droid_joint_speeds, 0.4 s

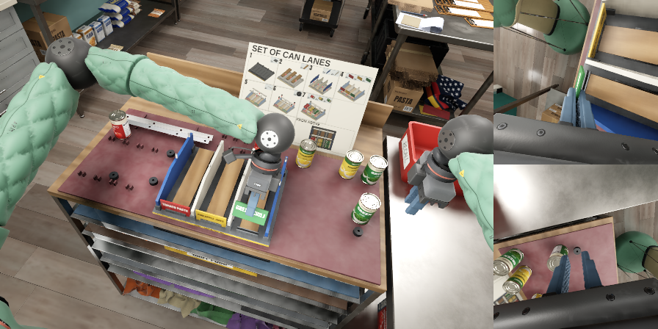R joints 122 64 -105 100 -75 100 -68, 738 -460 195, 0 0 -100, -97 -23 0, 20. L joints 109 17 -96 104 -50 86 7, 579 -132 117, -39 -2 -92, 90 22 -38, 3. Torso joints 527. Camera 190 -282 756, 60 27 -75, 48 -87 7

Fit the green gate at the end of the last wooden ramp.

[0.00, 0.00, 0.00, 0.00, 0.00, 0.00, 0.00, 0.82, -0.04, 0.00, -0.02, 0.01, -0.04, -0.03, 0.00, 1.00, 0.000]
